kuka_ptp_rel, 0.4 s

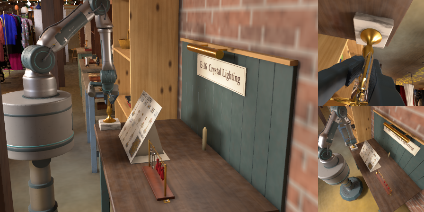R joints -11 46 132 -63 -43 6, 450 236 182, 21 66 -72, -94 35 5, 15. Torso joints 414. Base. Camera -264 -1781 681, 45 86 -24, 89 -46 0

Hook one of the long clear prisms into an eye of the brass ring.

PTP_REL {A1 -1.43, A2 0.47, A3 -1.52, A4 0.46, A5 0.54, A6 1.32}
GRIP(9.2)
